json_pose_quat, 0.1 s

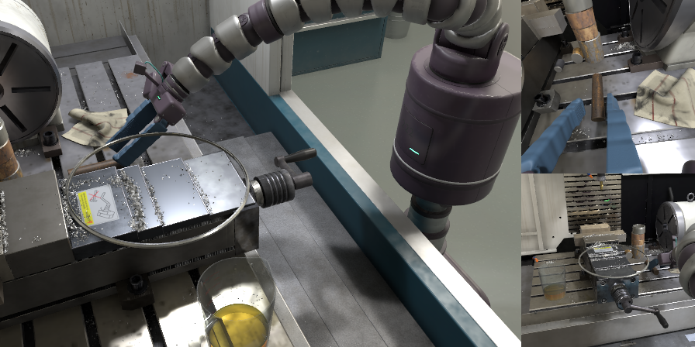R 870 -158 48, 80 1 -60, 1 -100 -1, 51. Camera 952 874 784, -31 -70 -64, -92 39 1
{"arm": {"position": [0.870, -0.158, 0.048], "rotation": [0.004, -0.895, -0.002, -0.446], "gripper": 0.051}}

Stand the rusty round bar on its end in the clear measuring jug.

{"arm": {"position": [0.876, -0.153, 0.036], "rotation": [0.002, -0.893, -0.002, -0.450]}}
